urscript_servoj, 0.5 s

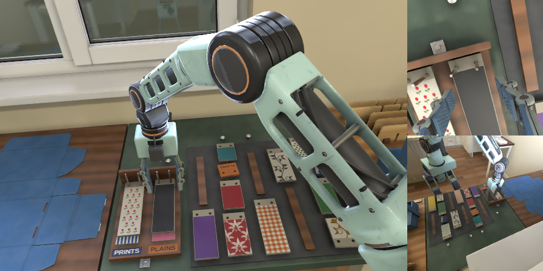R joints -20 50 -3 77 4 53 35, 600 181 62, 0 1 -100, -34 -94 -1, 68. Torso joints 302. Camera -15 298 703, 73 -28 -62, -40 -91 -5
servoj([-0.3414, 0.8657, -0.0599, 1.3490, 0.0667, 0.9254, 0.6063])
rq_move(129)
set_torso([0.302])

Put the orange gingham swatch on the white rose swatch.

servoj([-0.2444, 0.6413, -0.0681, 1.7045, 0.0608, 0.7974, 0.4901])
